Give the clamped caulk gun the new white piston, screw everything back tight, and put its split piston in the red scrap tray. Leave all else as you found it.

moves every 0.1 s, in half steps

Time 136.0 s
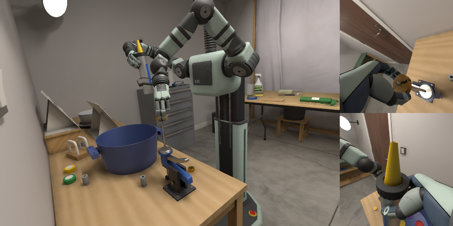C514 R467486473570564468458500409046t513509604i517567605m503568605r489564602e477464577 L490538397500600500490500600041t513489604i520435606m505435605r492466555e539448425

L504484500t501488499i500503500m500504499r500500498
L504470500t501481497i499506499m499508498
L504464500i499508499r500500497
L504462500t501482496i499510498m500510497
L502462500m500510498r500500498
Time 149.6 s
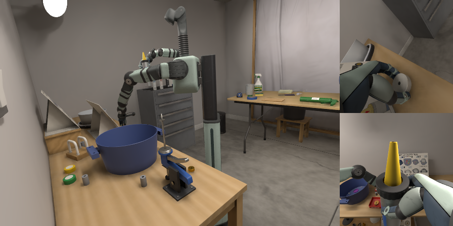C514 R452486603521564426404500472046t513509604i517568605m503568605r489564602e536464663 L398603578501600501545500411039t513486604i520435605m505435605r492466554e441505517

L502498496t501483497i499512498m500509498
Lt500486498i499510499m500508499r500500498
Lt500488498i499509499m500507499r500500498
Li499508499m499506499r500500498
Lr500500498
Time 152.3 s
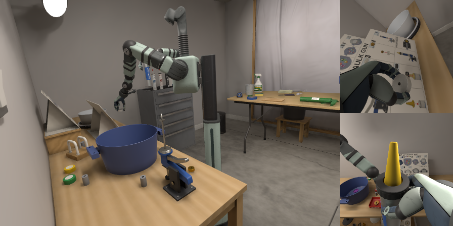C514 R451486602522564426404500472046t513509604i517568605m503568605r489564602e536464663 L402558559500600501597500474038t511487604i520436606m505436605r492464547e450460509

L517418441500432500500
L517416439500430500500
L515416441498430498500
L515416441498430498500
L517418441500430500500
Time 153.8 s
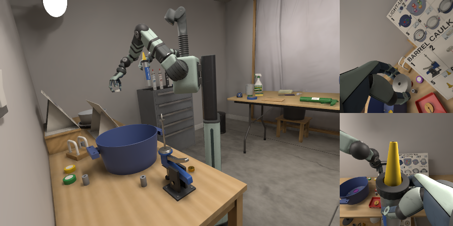C514 R451486602522564426404500472046t513509604i517568605m503568605r489564602e536464663 L409521533500600500568500573039t512487605i520436605m505436605r492464547e468441511

B496508521
B493512532
B491516542
B489520552
B487523560
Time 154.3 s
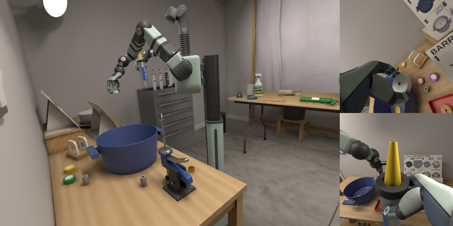C514 R447486582531564430409500460046t513509604i517568605m503568605r489564602e522464653 L413521508500600500558500581039t512487605i520436605m505436605r492464547e475441494

B485525567
B484527572
B483529577
B482529579
B482529580
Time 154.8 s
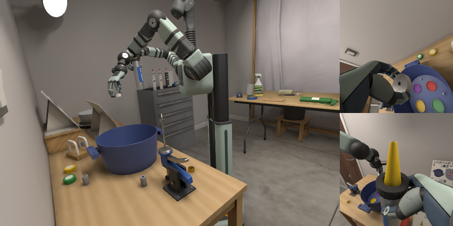C514 R445486540549564441423500436046t513509604i517568605m503568605r489564602e499464629 L433522459500600501534500594039t512487605i520436605m505436605r492464547e496441462

B482530580
B483529576
B484527573
Lt500487498 B485525569
B487523562
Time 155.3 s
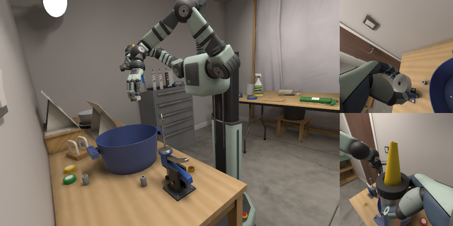C514 R456486497564564457444500417046t513509604i517568605m503568605r489564602e483464597 L467521416500600501507499600039t512487605i520436605m505436605r492464547e527441437

B489520552
B491516543
B493512533
L500498504498500500500 B495509523
L500498504 B497505512
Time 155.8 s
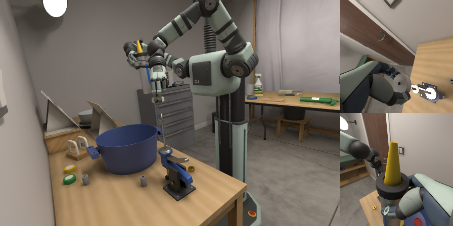C514 R467486476569564467457500410046t513509604i517568605m503568605r489564602e478464579 L490521397500600500492500600039t512487604i520436605m505436605r492464547e545441427

hold
hold
hold
hold
hold
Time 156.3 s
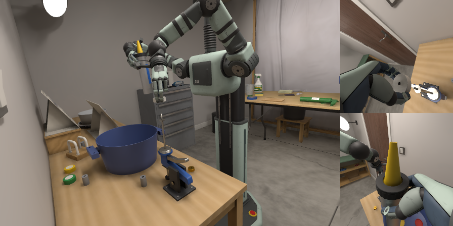C514 R467486476569564467457500410046t513509604i517568605m503568605r489564602e478464578 L490521397500600500491500600039t512487604i520436605m505436605r492464547e546441427

L506500498
L502506500
L500512502502502500500
L500508502
R502498500
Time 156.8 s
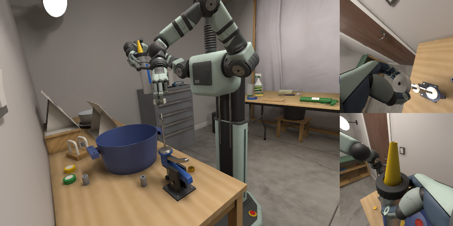C514 R467486475569564467457500410046t513509604i517568605m503568605r489564602e478464578 L490523397500600501492499600039t512487604i520436605m505436605r492464547e545442426

hold
hold
L504512500
L504528500
L504536500
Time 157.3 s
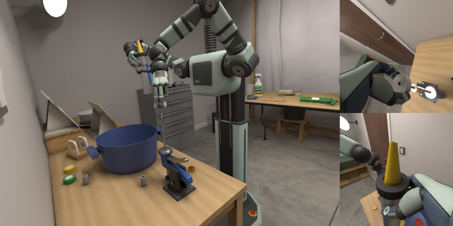C514 R467486475569564467457500410046t513509604i517568605m503568605r489564602e478464578 L490527398500600501492499600039t512487604i520436605m505436605r492464547e544443426

L504532498
L504518500
hold
L504498500
hold
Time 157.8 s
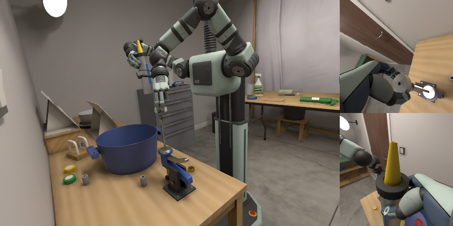C514 R467486475569564467457500410046t513509604i517568605m503568605r489564602e478464578 L490531397500600501492499600039t512487604i520436605m505436605r492464547e543445424

hold
L502502500
L502504500
L502506500
L504506500
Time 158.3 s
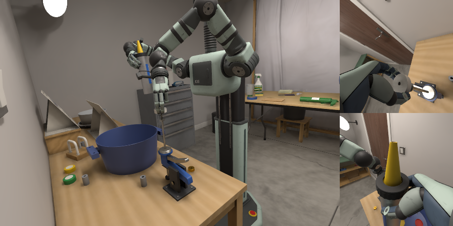C514 R467486475569564467457500410046t513509604i517568605m503568605r489564602e478464578 L490532397500600501492499600039t512487604i520436605m505436605r492464547e542445424

L504508500
L504510500
L504512500
L504512500t501486498m500506498
L504512500t501484498i499508499m500507498
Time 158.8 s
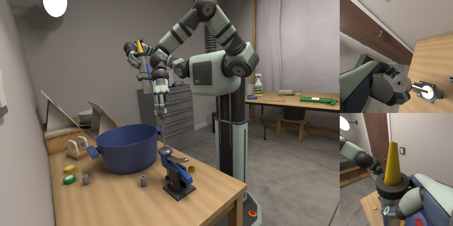C514 R467486476569564467457500410046t513509604i517568605m503568605r489564602e478464578 L490533397499600500492500600039t512487604i520436605m505436604r492464547e541446424

Lt501483497i499509498m500508498
Lt501482496i499510498
hold
Lt502482497i499509499
L504502500
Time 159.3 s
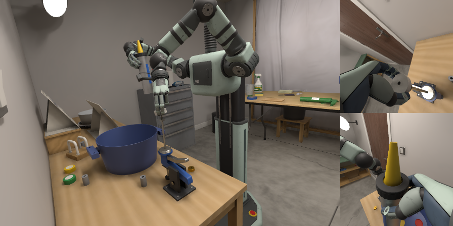C514 R467486475569564467457500410046t513509604i517568605m503568605r489564602e478464578 L490533397500600500492500600038t512487604i520436605m505437604r492464547e541446424

L504496498
L504498498500500500500
L506498498
Lt501487498i499507499m500505499
L506498502
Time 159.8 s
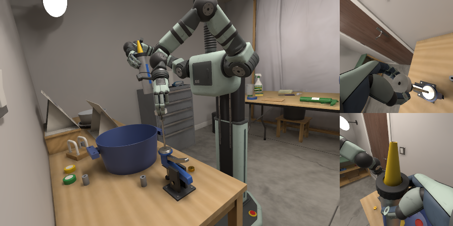C514 R467486475569564467457500410046t513509604i517568605m503568605r489564602e478464578 L490533397500600500492500600039t512487604i520436606m505436605r492464547e542446424

hold
L504498502
L502498502
hold
L500500502
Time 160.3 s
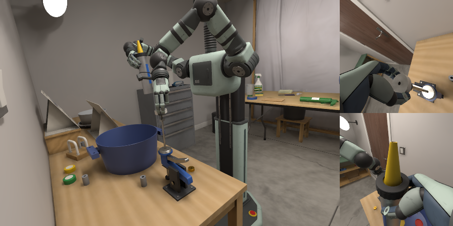C514 R467486475569564467457500410046t513509604i517568605m503568605r489564602e478464578 L490533398500600500492500600039t512487604i520436606m505436605r492464547e542446424

hold
L502500498
hold
L502500496
L504500496
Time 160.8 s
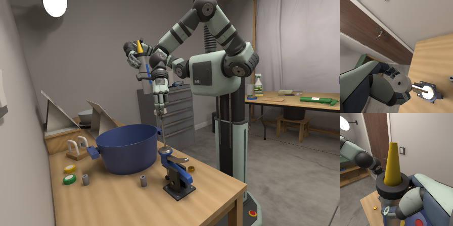C514 R467486475569564467457500410046t513509604i517568605m503568605r489564602e478464578 L490533397500600500492500600039t512487604i520436606m505436605r492464547e541446424

L506502500
L506504502
L506508502t501486498
L504510502t501484498i499509499m500507499
L504510500t501483497i499510498m500508498
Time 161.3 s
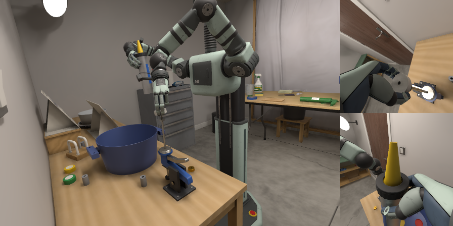C514 R467486475569564467457500410046t513509604i517568605m503568605r489564602e478464578 L490533397499600500492500600038t512487604i520436606m505436605r492464547e541446424

Lt501482497
Rt499523496r501496499
Lt501487499i499507499m500506499
L502498502
L504502502t502487498
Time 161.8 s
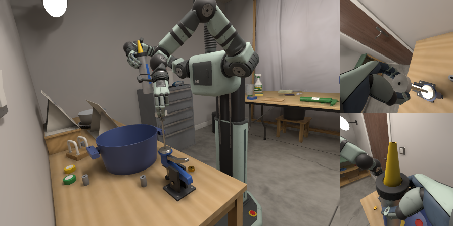C514 R467486475569564467457500410046t512509604i517567605m503568605r489564602e478464578 L490535397500600500492500600039t511487605i520436605m505436605r492464547e541447424

L504508500
L502512500
L502512500
L504512500
L504512500t502485498i499508499m500507498
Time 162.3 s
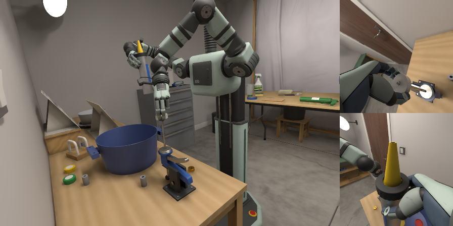C514 R467486475569564467457500410046t511509604i517567605m503568605r489564602e478464578 L491538397500600500492500600039t512487604i520436605m505436605r492464547e540448423

Rt501523496r501496499 Lt502487498m500506498
hold
hold
Lt501494499i500504499m500503499
Lt499500500i500501500m500500501
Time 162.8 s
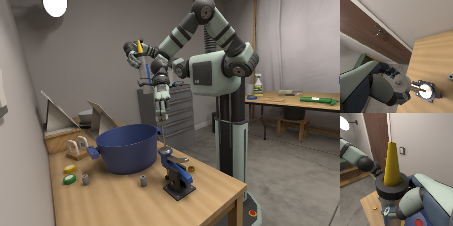C514 R467486475569564467457500410046t512509604i517567605m503568605r490564602e478464578 L491538397500600500492500600040t512488604i520436605m505436605r492464547e539448423

L502496500t500501500i500499500m500499500
Rt502523496r500497500
L504494500t500501500i500499500m500499500
L506488502i500499500m500499500
L512454505t500505500i500495500m500495500
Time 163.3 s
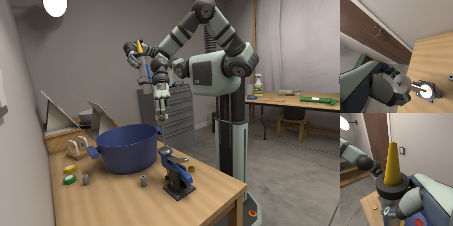C514 R467486475569564467457500410046t512509604i517567605m503568605r489564602e478464578 L491536398500600500492500600044t511490604i520433606m505433605r492464547e540448423

L523424511500498500500t501505500i500493500m500493500r500501504
L552442529500494500500r500503505
L581482547500494500500r500502506
L593508553500494500500r500501505
L589526551500494500500
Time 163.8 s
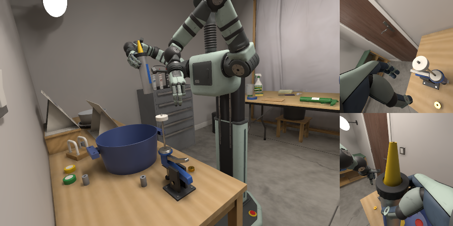C514 R467486475569564467457500410046t512509604i517567605m503568605r489564602e478464578 L508528408499600500487500599055t512494604i520427606m505427605r492466554e552438425

L564558536500494500500r500500502e487514485
L539588522502492500500
L519604509502492498500
L508608504500494498500
L504608502500494500500
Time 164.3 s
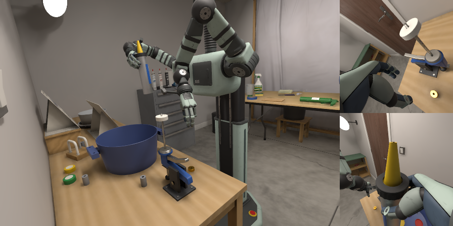C514 R467486475569564467457500410046t512509604i517567605m503568605r489564602e478464578 L515553412500600500481500598055t512495604i520427606m505427605r492466555e540448423

L504606500500494502500
L506608500500494502500
L506610500500494500500
L504608500500496500500
Rt503523496r500496499 L502598498500496500500e462596498
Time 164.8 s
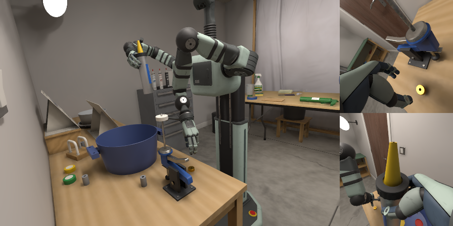C514 R467486475569564467457500410046t512509604i517567605m503568605r489564602e478464578 L515583412500600500476500597055t512495604i520427606m505427605r492466555e523472422

L502562500
L504520500
hold
hold
L504524498t500498500i500501500m500502500
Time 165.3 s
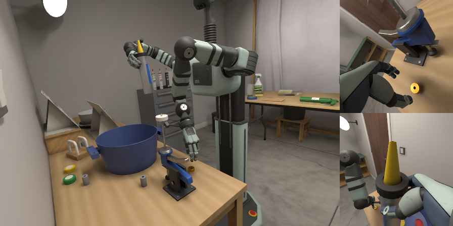C514 R467486475569564467457500410046t514509604i517567605m503568605r489564602e478464578 L515588412500600500475500597055t512494604i520427606m505427605r492466555e521480422

L506550496t500495500i500504500m500505500
Rt500523496 L506554498t500495500
L504544498t500495500i500504500m500504500
L504536500t500498500i500501500m500501500
L504528500t501493499i500503499m500504499r500500499e500536492
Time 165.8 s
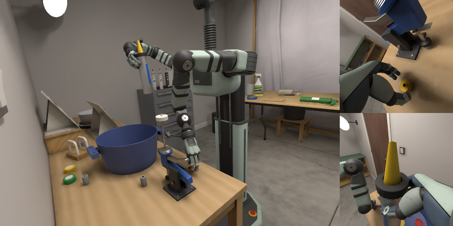C514 R467486475569564467457500410046t514509604i517567605m503568605r489564602e478464578 L516601412500600500475500597044t512489604i520431606m505432605r492466555e518491423

L502522500t500501500i500501500m500501500r500500501e503536486
L502518498t500494500i500504500m500504500r500500499e503528488
Lt500502500i500501500m500499500r500500501e502514494
hold
Rt499523496r501497500 Lt500503500i500499500
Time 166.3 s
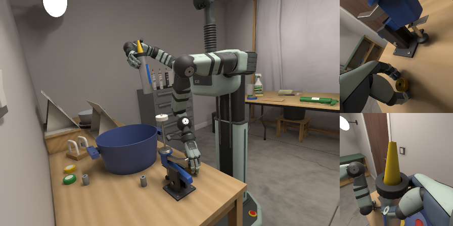C514 R467486475569564467457500410046t514509604i517567605m503568605r489564602e478464578 L516604411500600501475500597041t513487604i520434605m505434605r492466556e519496420

hold
Lt500498500i500502500m500501500
Lt500495500i500505500m500505500
L502498502t500495500
L502496502t500496500i500505500m500504500
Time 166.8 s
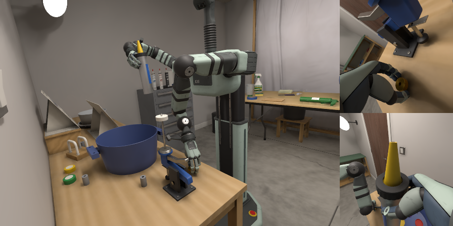C514 R467486475569564467457500410046t512509604i517567605m503568605r489564602e478464578 L516604412500600501475499597033t513484604i520438605m505438605r492466556e519496420

Lt500496500i500505500m500504500
L502498500i500505500m500504500
Lt500496500i500505500m500504500
Lt500496500i500505500m500504500
Lt500496500i500505500m500504500
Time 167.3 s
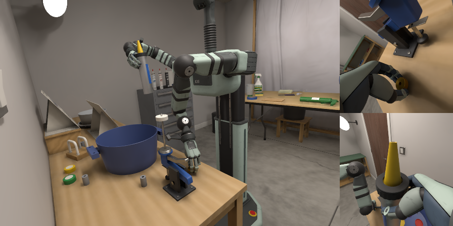C514 R467486475569564467457500410046t512509604i517567605m503568605r489564602e478464578 L516604412500600501475499597023t513480605i520445606m505444605r492466556e519496420

Lt500501500i500500499m500504500
L502496500i500499500m500504500
L502484500m500504500
L502468500m500505500
L502460500m500505500
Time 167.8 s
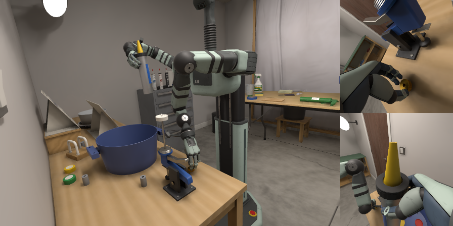C514 R467486475569564467457500410046t512509604i517567605m503568605r489564602e478464578 L515599412500600501475500597022t513481604i520444606m505450605r492466556e519493420

L502460500m500505500
L502460500m500505500
L504464500m500505500
L502478500t500498500i500502500m500500499
L502492500t501489498i499507498m500503498r500500499
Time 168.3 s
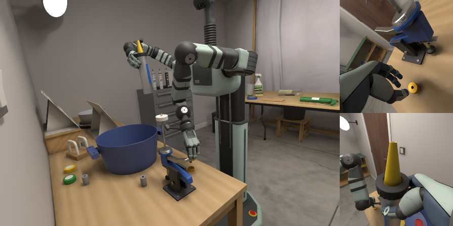C514 R467486475569564467457500410046t512509604i517567605m503568605r489564602e478464578 L515591412500600500475500597017t513480604i520445606m505456605r492466556e521485419

Lt500498500i500503500m500501500
Lt500497500i500504500m500503501
Lt499497501i500503501
Li500505500
Lt500495500i500506500r500500501
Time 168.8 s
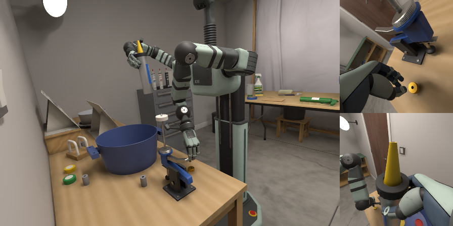C514 R467486475569564467457500410046t512509604i517567605m503568605r489564602e478464578 L515591412500600500475500597005t512473605i520452606m505459605r492466555e521484419

Lt500498500i500500499m500492500
Rt502523496m501492499 L504502500t500502500i500494500m500488500
L504504500t500507500i500490500m500486500
L502508498t500510500i500488500m500488500
L502510498t500511500i500489500m500489500
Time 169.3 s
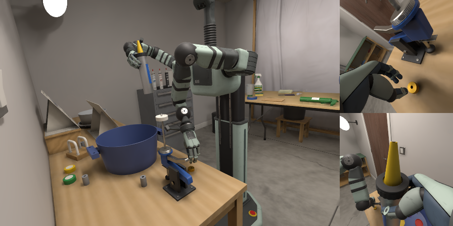C514 R467486475569564467457500410046t513509604i517568605m503568606r489564602e478464578 L515593412500600500475500597024t513479605i520442605m505442605r492466556e520485419

L502510500t500511500i500489500m500489500
L502510500
L504512500
L504512500
L502514500
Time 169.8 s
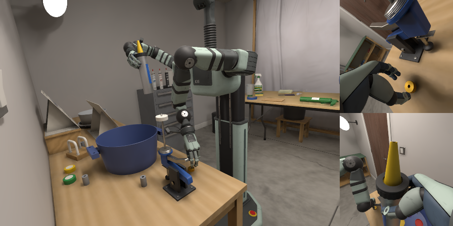C514 R467486475569564467457500410046t513509604i517568605m503568606r489564602e478464578 L515596412500600501475500597042t512488605i520434605m505433605r492466556e520488420

L502514500
L504516500
L502516500
L502518500
L504518500
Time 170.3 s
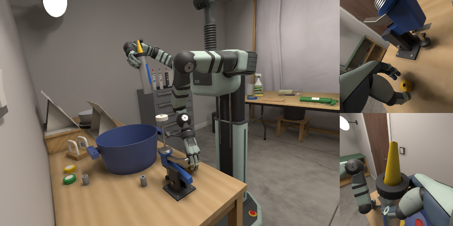C514 R467486475569564467457500410046t513509604i517568605m503568606r489564602e478464578 L515601412500600501475500597042t512488605i520434605m505433605r492466556e519493420

L504516500
L502514500
L502510500
L502508500
hold
